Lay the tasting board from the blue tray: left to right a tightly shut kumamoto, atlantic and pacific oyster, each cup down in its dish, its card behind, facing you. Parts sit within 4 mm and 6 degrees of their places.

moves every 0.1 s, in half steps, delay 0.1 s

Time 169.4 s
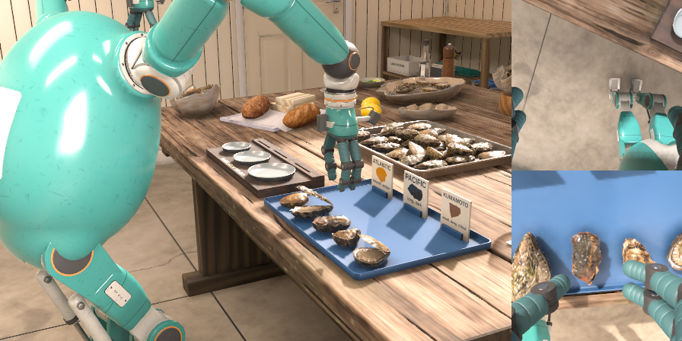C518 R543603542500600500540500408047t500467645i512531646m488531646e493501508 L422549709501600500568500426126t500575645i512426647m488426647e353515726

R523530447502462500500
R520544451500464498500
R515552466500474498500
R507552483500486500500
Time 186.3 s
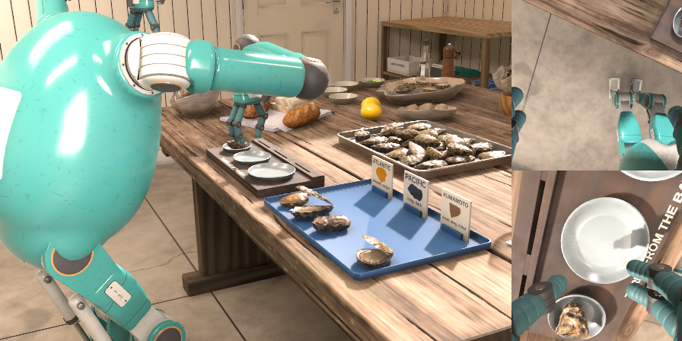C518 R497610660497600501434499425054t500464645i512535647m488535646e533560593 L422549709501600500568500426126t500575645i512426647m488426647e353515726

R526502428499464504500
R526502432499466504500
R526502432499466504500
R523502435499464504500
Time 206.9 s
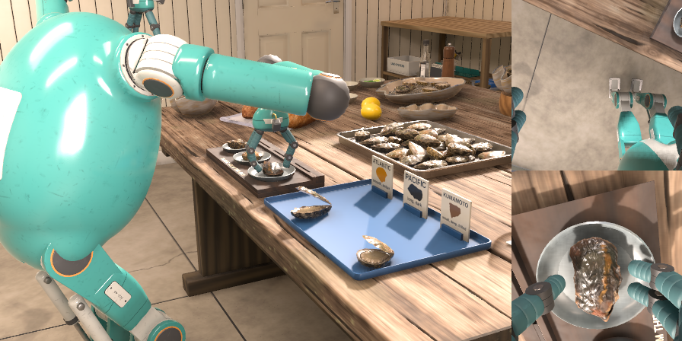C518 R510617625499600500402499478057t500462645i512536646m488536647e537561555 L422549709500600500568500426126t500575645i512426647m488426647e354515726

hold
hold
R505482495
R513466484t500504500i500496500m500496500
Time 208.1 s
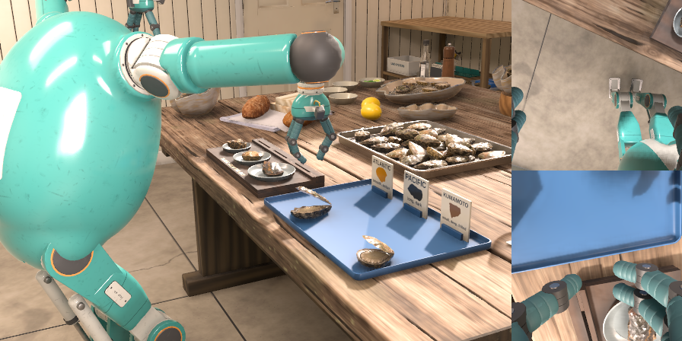C518 R537606598499600500403499474027t500478645i512522646m488522647e527535525 L422549709500600500568500426126t500575645i512426647m488426647e354515726

R571488428500494500500m500498500
R572486426500494500500t500505499i500496500m500496499
R569486428500496500500t500501500i500500501m500499500
R569488428500496498500t500504499i500497499m500497499
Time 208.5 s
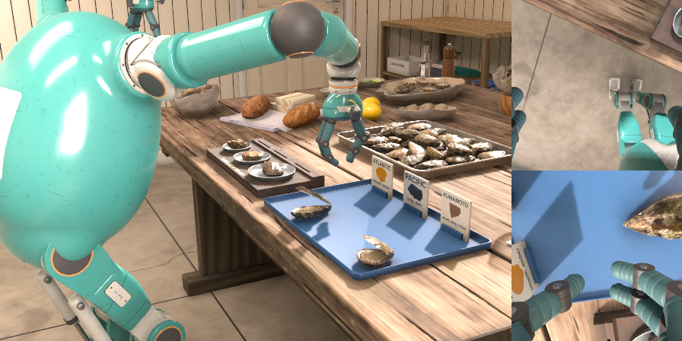C518 R551603584499600500404499471021t500481645i512520646m488519646e521526519 L422549709501600500568500426126t500575645i512426647m488426647e354515726

R571488428500494498500t500498501i500500501m500501501
R572488426i500499500
R571486428500496500500
R571488428500494500500
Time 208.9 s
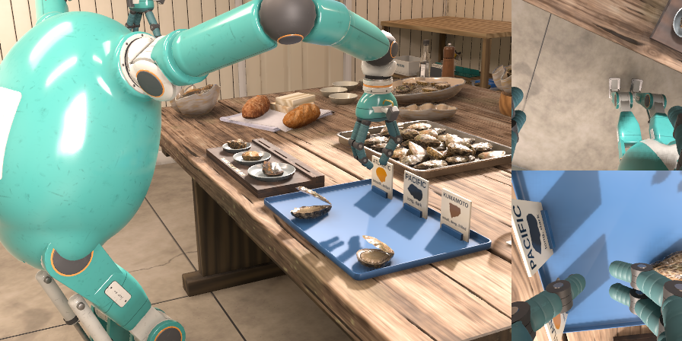C518 R569600566499600500405500468022t500480645i512519647m488519647e517519517 L422549709501600500568500426126t500575645i512426647m488426647e354515726

R571488428
R572488426498496498500
R572488426498496498500
R571490428500496500500
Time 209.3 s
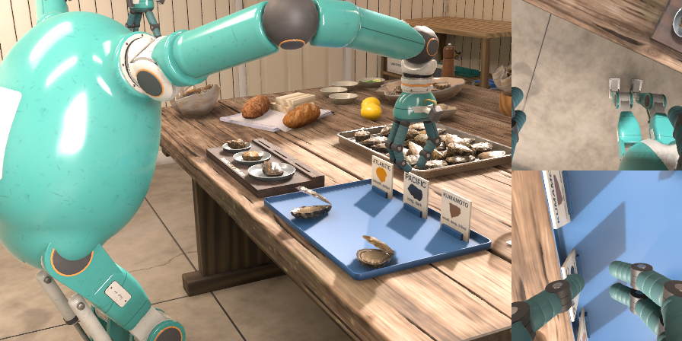C518 R583598552500600500406500465022t500480645i512519646m488519647e518521517 L422549709501600500568500426126t500575645i512426647m488426647e354515726

R571500430500496500500
R564512435
R544528454498498498500
R525536476e512526513
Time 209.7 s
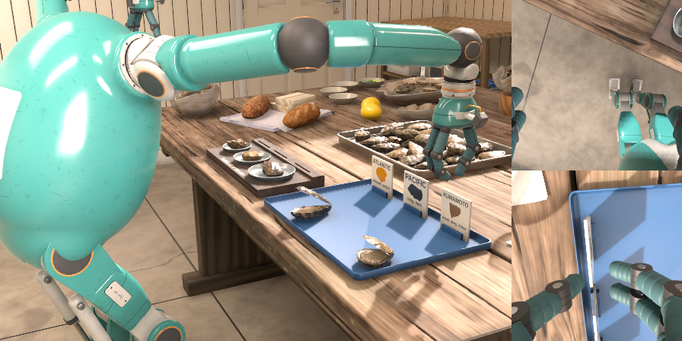C518 R597600537499600500407499463022t500480645i512519646m488519647e525534522 L423549709500600500568500426126t500575645i512426647m488426647e354515726

R510526490e509510508
hold
hold
hold
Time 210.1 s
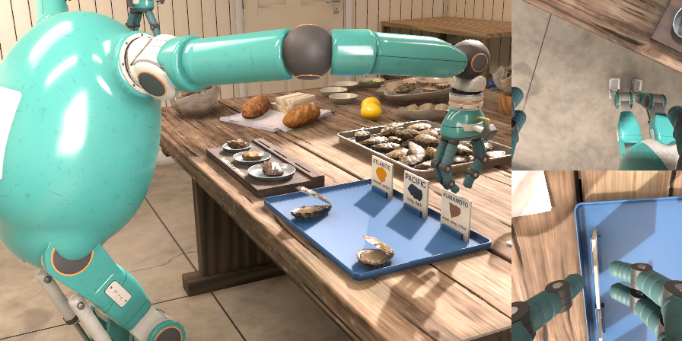C518 R599603535500600500407500462022t500480645i512519646m488519647e526536523 L422549709500600500568500426126t500575645i512426647m488426647e353515726

R502514500
R502526498498500500500
R502532498
R502532500498500500500
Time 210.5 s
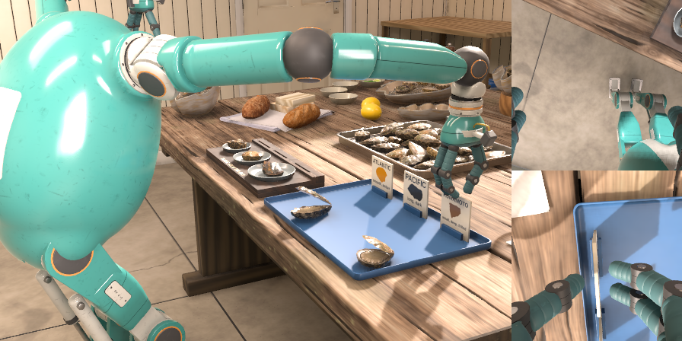C518 R599607535500600499407499462022t500480645i512519646m488519647e526538523 L422549709500600500568500426126t500575645i512426647m488426647e353515726

R500530500498500500500
R500524500498500500500t500504500i500496500m500495500
R500514500t500505500i500495500m500494500
R500506500t500505500m500494500
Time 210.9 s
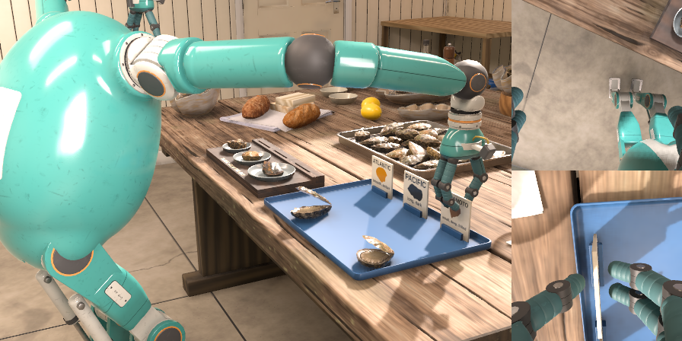C518 R599613535500600497407499462017t500483646i512516646m488516647e527540524 L422549709500600500568500426126t500575645i512426647m488426647e353515726

Rt500505500i500495500m500494500
Rt500505500i500495500m500494500
Rt500505500i500495500m500494500
Rt500505500i500495500m500494500
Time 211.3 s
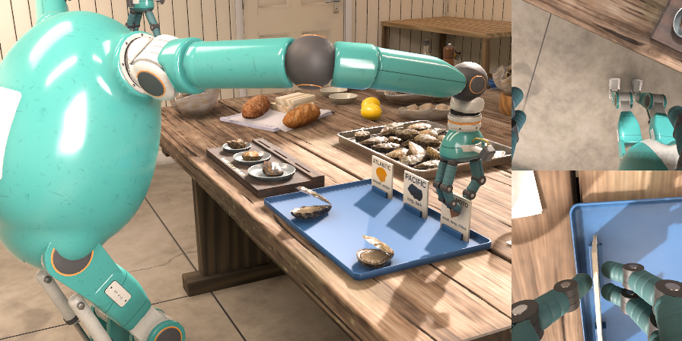C518 R599613535500600497407499462005t500489646i512511647m488509647e527540524 L422549709500600500568500426126t500575645i512426647m488426647e353515726

Rt500505500i500495500m500495500
Rt500500499i500495500m500499499
Rt500507497i500496498m500493497
Rt500520489i500486493m500483492
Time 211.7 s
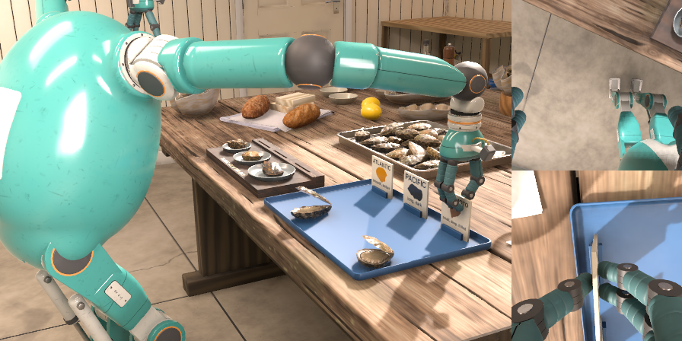C518 R599613535500600497407499462001t500490646i512507647m488508647e527540524 L422549709500600500568500426126t500575645i512426647m488426647e353515726

R502498500t500531480i500479487m500475486
R500478500t500533477i500476485m500473484
R500454500t500532478i500476486
R497428504500500498500
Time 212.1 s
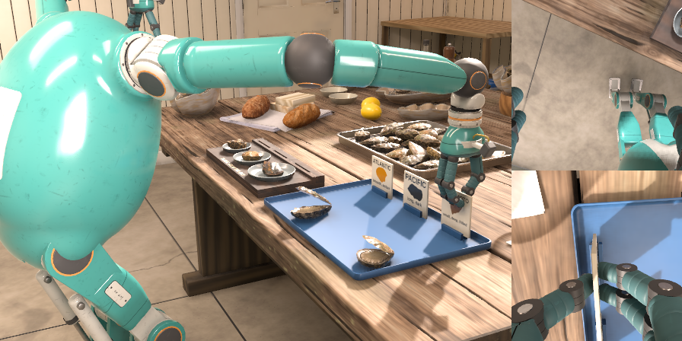C518 R599608535500600497407499462000t500492644i512507646m488507647e526538523 L422549709500600500568500426126t500575645i512426647m488426647e354515726

R492414511500500498500t500531479m500473484
R483404523501500496500
R474410538503500496500
R463426556503500496500
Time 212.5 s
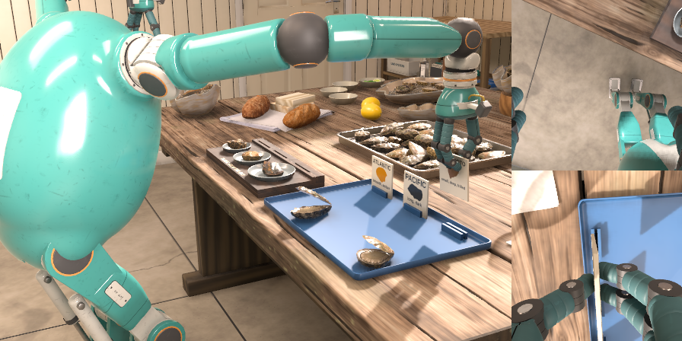C518 R596588540503600498407502462000t500492644i512507646m488507647e522527520 L422549709500600500568500426126t500575645i512426647m488426647e354515726

R453448572503500494500
R447474583503500494500
R446492589505500495500
R446504589505500495500
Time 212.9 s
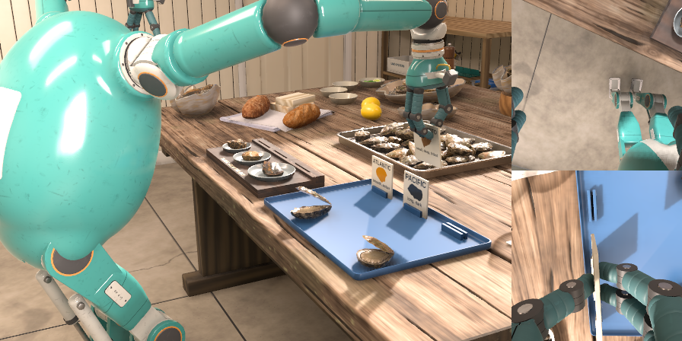C518 R585581558508600501408508462000t500492644i512507646m488507647e517519517 L422549709500600500568500426126t500575645i512426647m488426647e354515726

R444512589503500494500
R444514589504500493500
R444514589505500493500
R444514589505500493500
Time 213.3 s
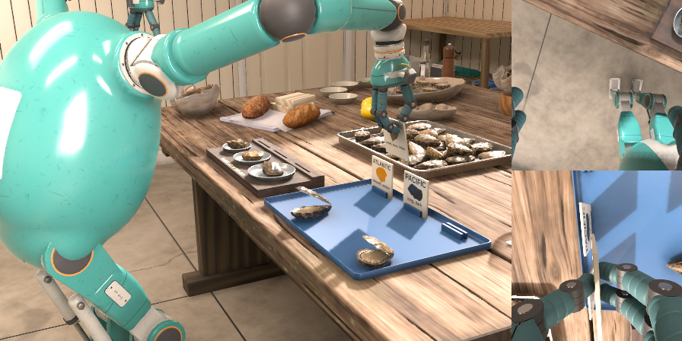C518 R572584577513599504408514463000t500492644i512507646m488507647e517519518 L422549709500600500568500426126t500575645i512426647m488426647e354515726

R444514587505500495500
R446514587505500495500
R446514589505500493500e535544529
R446516589505500493500
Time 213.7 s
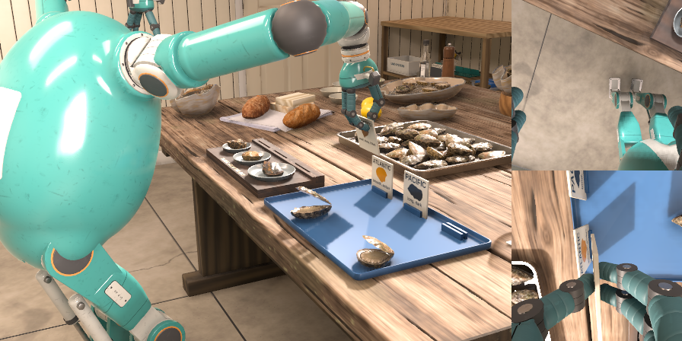C518 R560587597518598507409520463000t500492644i512507646m488507647e524527522 L422549709500600500568500426126t500575645i512426647m488426647e354515726

R446514589505498493500
R444514589505498493500
R444514587504500491500
R446514589504500493500
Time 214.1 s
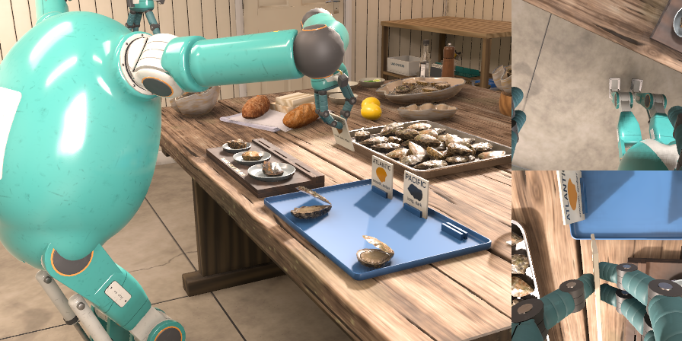C518 R547590616524596511411527463000t500492644i512507646m488507647e533540535 L422549709500600500568500426126t500575645i512426647m488426647e354515726

R445514591505500493500
R446516589505500493500
R444516589504500493500
R444514589504500493500
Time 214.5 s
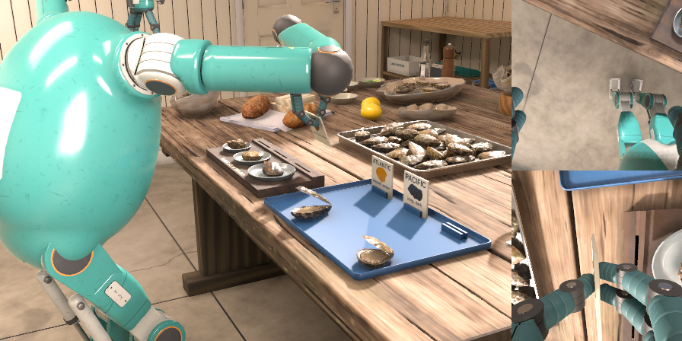C518 R535593636530594514413533464000t500492644i512507646m488507647e538551557 L422549709500600500568500426126t500575645i512426647m488426647e354515726

R446514589504500493500e502522606
R446514589505500493500e496500603
R444514589505500493500e490494602
R444516589503500494500e484490605
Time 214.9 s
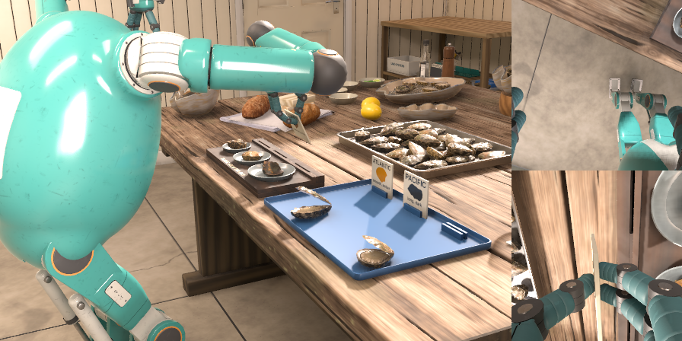C518 R523597656535592517415539465000t500492644i512507646m488507647e537553580 L422549709500600500568500426126t500575645i512426647m488426647e354514726

R446514589503498494500e476492603
R444514589505498495500e468504600
R444514589505500495500
R446516587503500496500
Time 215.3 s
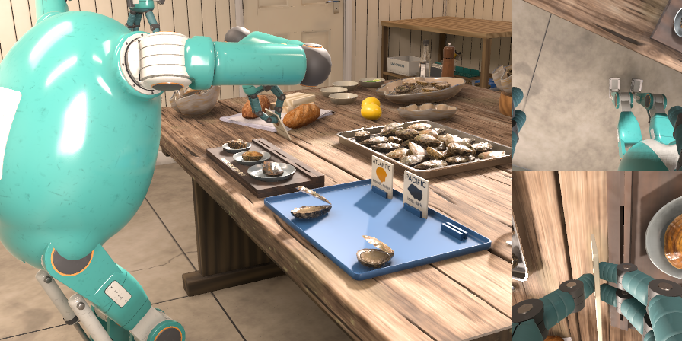C518 R510600675539590520417543466000t500492644i512507646m488507647e530554603 L422549709500600500568500426126t500575645i512426647m488426647e354515726

R450520580503500496500
R464528558
R479532537
R489522516
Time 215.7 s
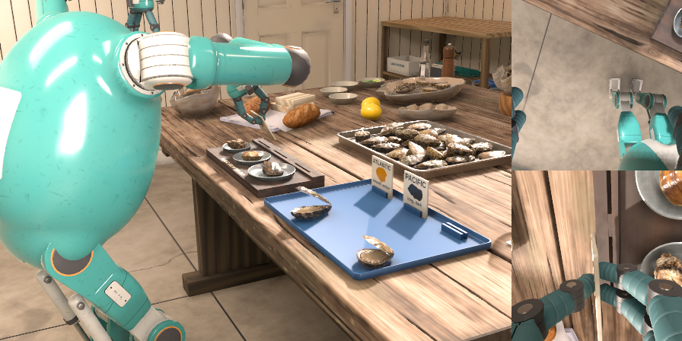C518 R502605689541589520417545467000t500492644i512507646m488507647e521557616 L422549709500600500568500426126t500575645i512426647m488426647e354515726

Rt500530480m500472483
hold
hold
R494504497502498498500
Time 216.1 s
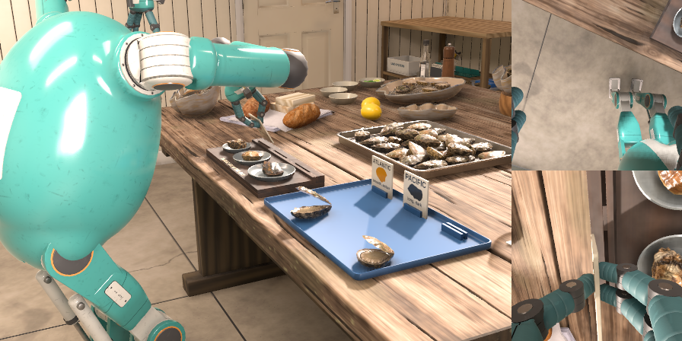C518 R501606689540589521417545467000t500492644i512507646m488506647e521557616 L422549709500600500568500426126t500575645i512426647m488426647e354515726

R487508495502496498500
R485510493
R487510493
R489510496
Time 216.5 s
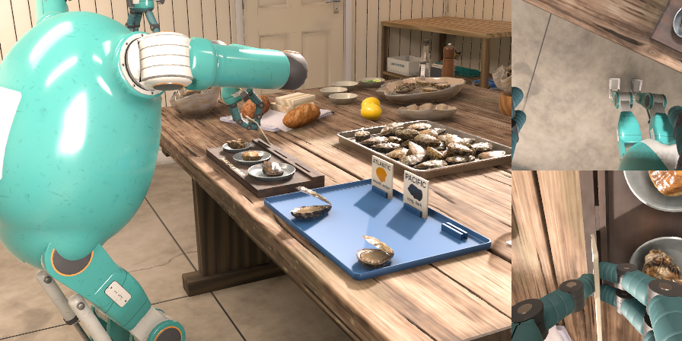C518 R499608688541589522418546466000t500492644i512507646m488506647e521559616 L422549709500600500568500426126t500575645i512426647m488426647e354515726

R489510496500500502500
R500502500496500511500
R511494504489500522500
R521492506486500530500
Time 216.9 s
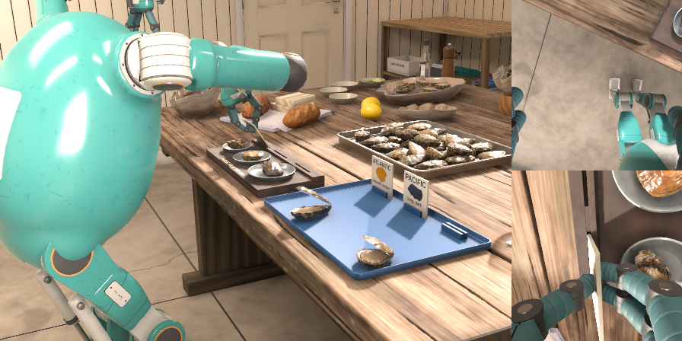C518 R498609688533592519415538464000t500492644i512507646m488507647e521559615 L422549709500600500568500426126t500575645i512426647m488426647e354515726

R525494509483500533500
R526498513483502533500
R526502515484502531500
R522506512486500528500
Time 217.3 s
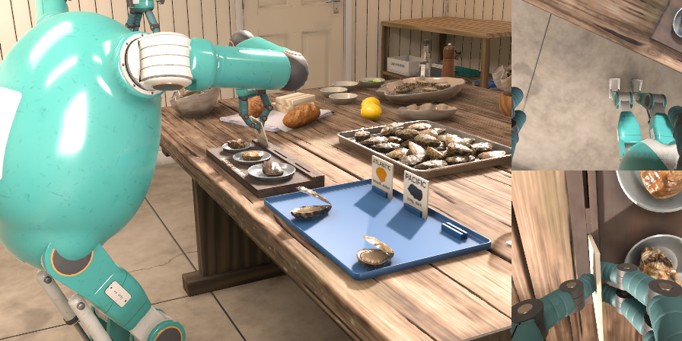C518 R503609690510599506408511462000t500492644i512507646m488507647e521558616 L422549709500600500568500427126t500575645i512426647m488426647e354515726

R520510510489500526500
R517510507492500519500
R511510504496500511500
hold
